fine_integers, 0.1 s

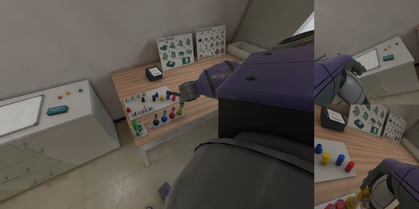R 287 -448 97, 0 0 -100, 41 -91 0, 14, tips 9 31 124, 24 59 125, 7 62 125, -10 43 56. L 447 265 445, 0 0 -100, -100 0 0, 96, tips 15 12 123, 21 -106 124, 4 -106 125, -13 -107 122. Base. Head -45 50. Camera 104 -54 577, 45 -45 -77, -71 -71 0
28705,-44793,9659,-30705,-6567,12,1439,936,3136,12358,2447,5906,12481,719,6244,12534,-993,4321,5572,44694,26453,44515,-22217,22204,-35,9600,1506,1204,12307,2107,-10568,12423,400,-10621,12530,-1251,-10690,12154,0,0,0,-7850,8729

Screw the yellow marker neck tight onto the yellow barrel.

28669,-44830,9658,-30998,-4950,-6,46,2537,6237,10958,2104,4483,11904,519,4445,11634,-993,4329,5575,44651,26455,44522,-22218,22207,-41,9600,1506,1204,12307,2107,-10568,12423,400,-10621,12530,-1251,-10690,12154,-4,2,0,-7848,8729
